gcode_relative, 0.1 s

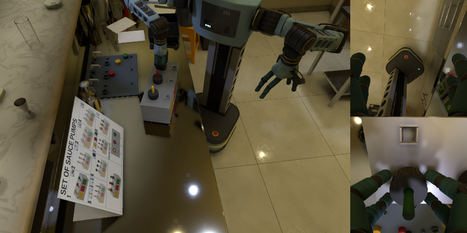R 353 -190 159, 0 0 -100, 92 38 0, 44, tips 19 -30 131, 19 30 131, -19 29 131, -19 -29 131. L 422 380 337, 0 0 -100, 73 -69 0, 112, tips 19 66 131, 19 -66 131, -19 -66 131, -19 66 131. Base. Camera 1162 379 1000, -52 -31 -80, -51 86 0

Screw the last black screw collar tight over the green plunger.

T1 G91 G1 X0.1 Y-0.1 Z0.3 A0.0 B0.0 C8.8 S43.6
